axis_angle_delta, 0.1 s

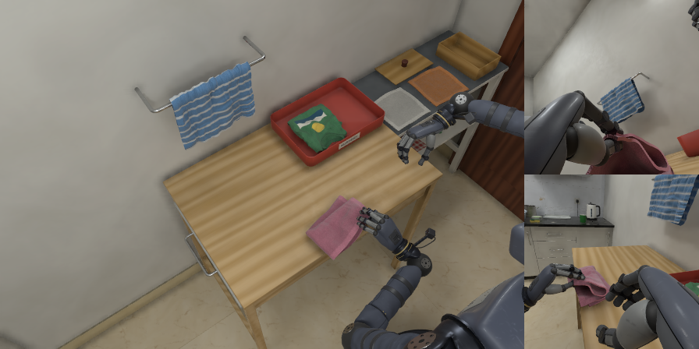R 558 -201 993, -37 48 -79, 51 82 26, 35, tips 15 22 124, 21 72 125, 4 72 125, -13 72 122, -28 74 110. L 522 5 908, 95 22 -23, -19 -20 -96, 0, tips 15 -38 125, 23 -52 126, 9 -53 127, -13 -47 122, -28 -49 110. Base. Camera 48 549 2099, 53 -24 -81, -50 -86 -8

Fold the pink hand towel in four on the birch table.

right position: 0.0 0.0 0.0; gripper: 3.5; thumb: 0.0 0.1 0.0; index: 0.0 0.0 0.0; middle: 0.0 0.0 0.0; ring: 0.0 0.0 0.0; little: 0.0 0.0 0.0
left position: -0.1 0.4 0.9; rotation: -0.77 -0.64 0.00 1.8; thumb: 0.6 -4.4 -2.6; index: -0.5 2.7 -1.4; middle: -0.4 1.5 -0.8; ring: 0.0 0.0 0.0; little: 0.0 0.0 0.0
base: 0.0 0.0 0.0
